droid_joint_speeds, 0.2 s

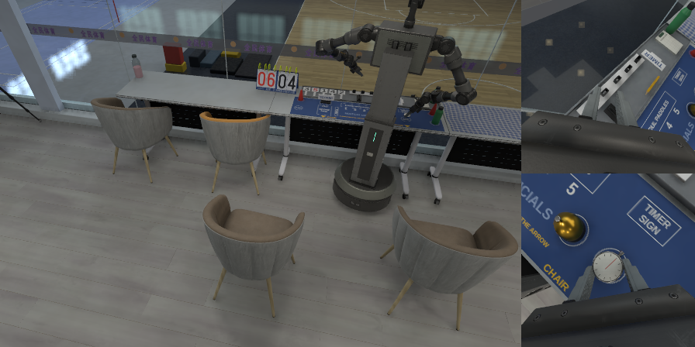R joints -7 41 -54 108 -25 -40 16, 215 -173 800, 14 40 -91, 95 -32 0, 51. L joints 5 65 -45 114 -18 -17 52, 420 311 961, 52 -47 -71, -67 -75 0, 27. Torso joints 944. Base. Camera -2431 -205 2269, 66 35 -67, 47 -88 0

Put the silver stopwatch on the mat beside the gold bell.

[-0.01, -0.06, -0.02, -0.18, 0.09, 0.10, -0.12, 0.64, 0.00, 0.00, 0.00, 0.01, 0.00, -0.01, 0.00, 0.75, 0.000, 0.000, 0.000, 0.00]
